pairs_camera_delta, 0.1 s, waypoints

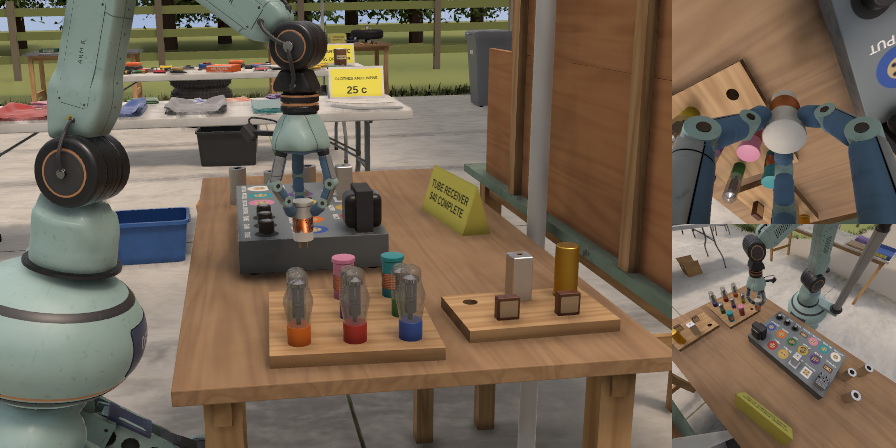R -54 -28 1339, 1 97 25, 77 -16 61, 27, tips 0 -21 147, 18 11 147, -19 11 146. Base. Camera 459, -2 -97 -26

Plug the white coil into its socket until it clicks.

position x=+0 y=-30 z=+91 rotation rx=+0.5 ry=+0.4 rz=+0.2 grip=-14 thumb thumb_x=+0 thumb_y=+13 thumb_z=-6 index index_x=-17 index_y=-10 index_z=-9 middle middle_x=+17 middle_y=-9 middle_z=-9 | base forward=+0 left=+0 turn_left=+0.0
